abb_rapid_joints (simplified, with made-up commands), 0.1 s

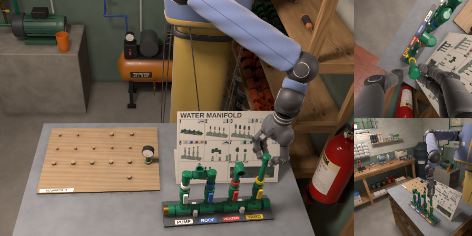R joints 100 -11 -116 59 -73 24 -60, 852 234 1128, -3 -4 -100, -76 -65 5, 20, tips 0 -21 176, 15 21 178, -15 21 178. Torso joints 916. Base. Camera 1747 -44 2092, -73 -3 -68, -8 100 5
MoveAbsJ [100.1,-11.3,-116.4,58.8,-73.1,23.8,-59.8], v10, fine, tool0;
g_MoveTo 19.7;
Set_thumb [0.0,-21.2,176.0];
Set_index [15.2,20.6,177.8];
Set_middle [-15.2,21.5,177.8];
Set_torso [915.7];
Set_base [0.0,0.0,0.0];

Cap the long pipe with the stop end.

MoveAbsJ [99.6,-11.4,-116.6,58.5,-72.7,23.4,-59.8], v50, fine, tool0;
g_MoveTo 4.3;
Set_thumb [0.0,-15.9,174.1];
Set_index [15.2,15.5,175.6];
Set_middle [-15.2,17.4,176.7];
